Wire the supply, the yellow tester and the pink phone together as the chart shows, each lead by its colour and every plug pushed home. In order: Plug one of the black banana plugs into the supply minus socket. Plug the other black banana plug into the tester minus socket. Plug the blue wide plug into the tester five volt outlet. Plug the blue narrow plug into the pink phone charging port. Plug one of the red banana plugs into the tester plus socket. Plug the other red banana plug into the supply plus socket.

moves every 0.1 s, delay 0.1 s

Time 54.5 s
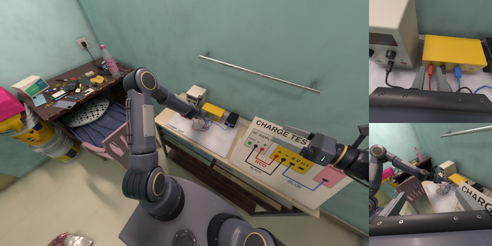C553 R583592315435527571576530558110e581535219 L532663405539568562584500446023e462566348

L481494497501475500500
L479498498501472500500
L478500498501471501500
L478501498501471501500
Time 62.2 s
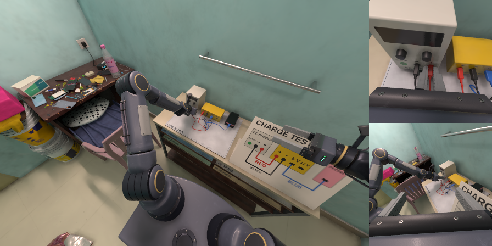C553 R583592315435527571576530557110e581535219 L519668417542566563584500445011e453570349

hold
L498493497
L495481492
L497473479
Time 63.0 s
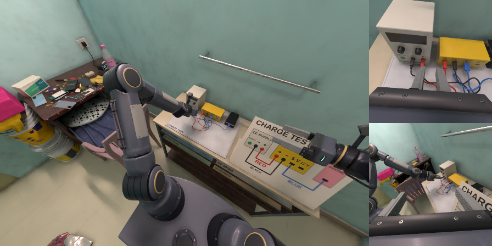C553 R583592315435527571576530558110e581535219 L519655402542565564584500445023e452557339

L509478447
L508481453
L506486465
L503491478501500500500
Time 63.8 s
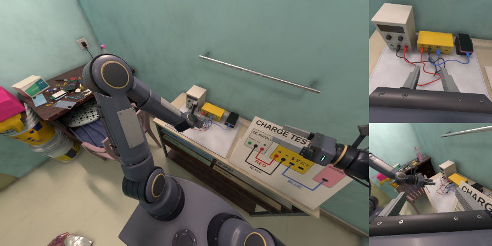C553 R584592315435527571576530557110e581535219 L524644375542564564584500445045e453544324

hold
hold
hold
hold
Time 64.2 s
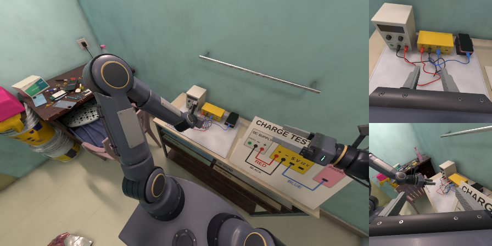C553 R584592315435527571576530557110e581535219 L524644375542564564584500445045e453545324

hold
hold
hold
hold
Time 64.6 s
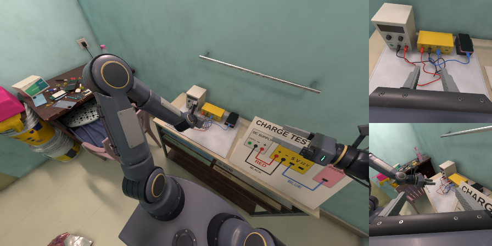C553 R584592315435527571576530557110e581535219 L524644375542564564584500445045e453545324

done
